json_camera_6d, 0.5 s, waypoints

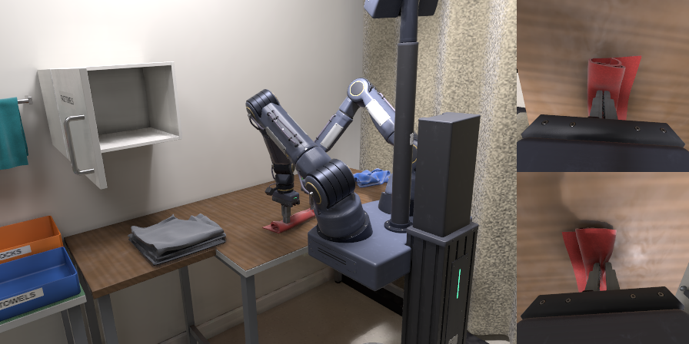R 236 154 1664, 5 96 28, 63 19 -75, 9. L 112 189 1570, 6 96 28, -63 -18 76, 2. Base. Camera 665, -6 -96 -28
{"right": {"position": [0.236, 0.154, 1.664], "rotation": [0.775, -0.216, 0.595, 0.630, 0.187, -0.753], "gripper": 0.009}, "left": {"position": [0.112, 0.189, 1.570], "rotation": [-0.777, 0.225, -0.588, -0.627, -0.184, 0.757], "gripper": 0.002}, "base": [0.000, 0.000, 0.000]}

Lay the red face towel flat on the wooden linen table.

{"right": {"position": [0.223, 0.151, 1.680], "rotation": [0.780, -0.214, 0.588, 0.624, 0.186, -0.759], "gripper": 0.006}, "left": {"position": [0.099, 0.186, 1.586], "rotation": [-0.777, 0.223, -0.589, -0.627, -0.185, 0.757], "gripper": 0.006}, "base": [0.000, 0.000, 0.000]}
